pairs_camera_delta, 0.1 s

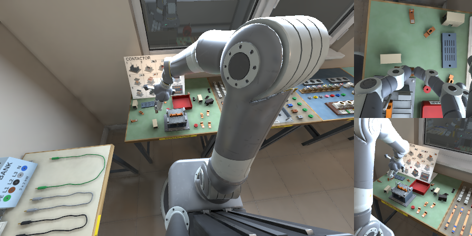R -127 -78 730, -40 51 76, -14 -85 50, 3, tips 0 -15 175, 30 104 172, 0 11 178, -30 96 175. Base. Head -3 56. Camera 702, 0 -56 -83

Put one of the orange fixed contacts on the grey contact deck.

position x=+49 y=-15 z=-9 rotation rx=-0.5 ry=+0.5 rz=+0.6 grip=-3 thumb thumb_x=+0 thumb_y=+8 thumb_z=-4 index index_x=+0 index_y=-5 index_z=+2 middle middle_x=+0 middle_y=-13 middle_z=-6 ring ring_x=+0 ring_y=-1 ring_z=+1 | base forward=+0 left=+0 turn_left=+0.0
